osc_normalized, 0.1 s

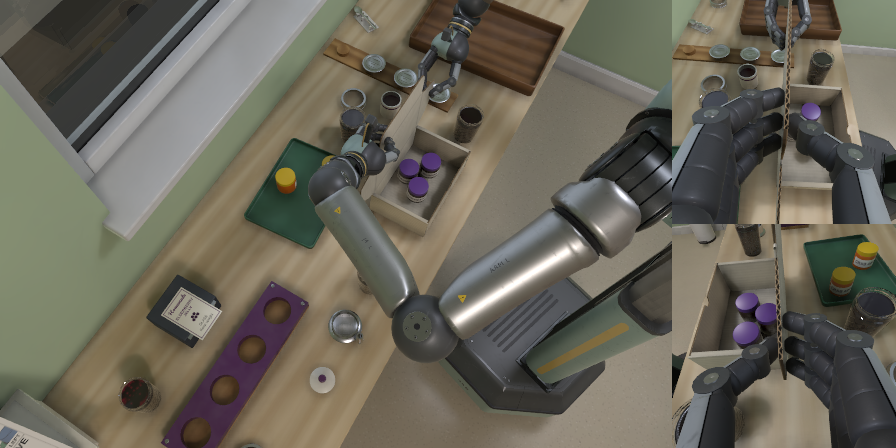R 577 39 179, -29 82 -50, 95 33 -1, 0, tips 0 -11 145, 23 7 147, 0 7 147, -23 7 147. L 498 275 277, 27 -81 -53, -95 -32 0, 0, tips 0 9 145, 23 -8 146, 0 -7 146, -23 -7 146. Base. Camera 57 777 1288, 32 -27 -91, -65 -76 0

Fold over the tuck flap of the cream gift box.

[0.000, 0.000, 0.000, 0.000, 0.000, 0.000, 0.99, 0.000, 0.000, 0.000, 0.000, -0.007, -0.001, 0.000, -0.007, -0.001, 0.000, 0.000, 0.000, 0.000, 0.000, 0.000, 0.000, 0.000, 0.000, 1.00, 0.000, 0.000, 0.000, 0.000, 0.000, 0.000, 0.000, 0.000, 0.000, 0.000, 0.000, 0.000, 0.000, 0.000, 0.000]
